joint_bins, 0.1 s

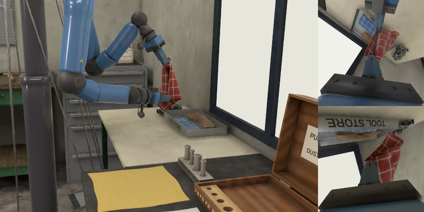R joints -34 -19 98 -91 -4 93, 456 15 953, 86 48 -19, -48 87 2, 2. L joints -35 6 134 -19 -111 50, 452 42 1126, 54 0 -84, -38 89 -25, 2. Torso joints 786. Base. Camera -31 -1522 1289, 27 93 -23, 96 -28 1

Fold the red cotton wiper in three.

119 127 130 130 109 127 0 128 126 129 127 130 118 1 128 128 128 128
